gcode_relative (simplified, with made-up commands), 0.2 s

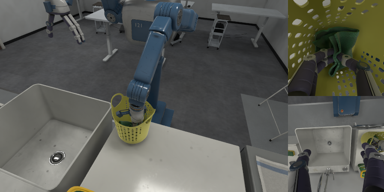R 547 -225 392, 0 0 -100, 0 100 0, 126, tips 0 -75 146, 12 74 147, -12 74 147. L 634 111 56, -8 -10 -99, -84 -54 12, 3, tips 0 10 143, 12 -10 145, -12 -10 145. Camera 1067 277 650, -72 -21 -66, -31 95 4

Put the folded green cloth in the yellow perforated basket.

T2 G91 G1 X1.1 Y0.9 Z3.6 A0.4 B-0.6 C0.1 S0.5
